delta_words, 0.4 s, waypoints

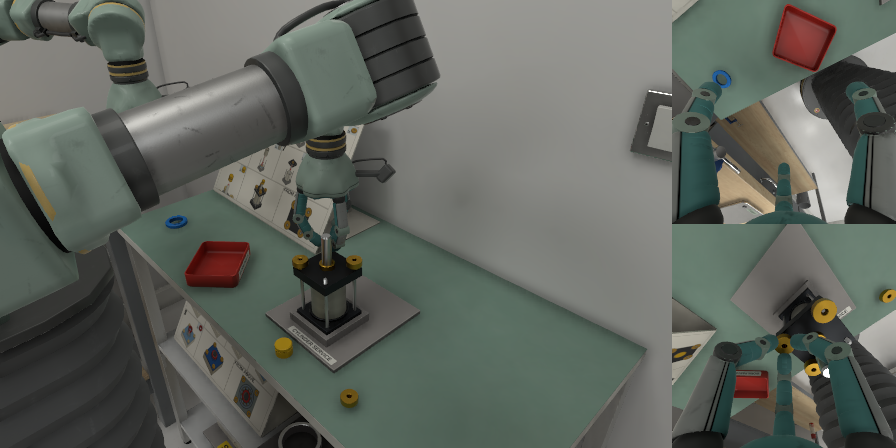R -22 422 681, -1 100 0, -54 0 -84, 17, tips 0 -16 147, 15 9 147, -14 9 146. L -344 343 820, 0 100 0, 70 0 -71, 142, tips 0 82 147, 71 -41 147, -71 -41 147. Base. Camera 566, -1 50 86, 100 3 0

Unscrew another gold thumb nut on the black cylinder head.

R down 5 near 1 ccw 51 close 1t500500500i500500500m499500500 L right 0 tipaway 0 B500500500
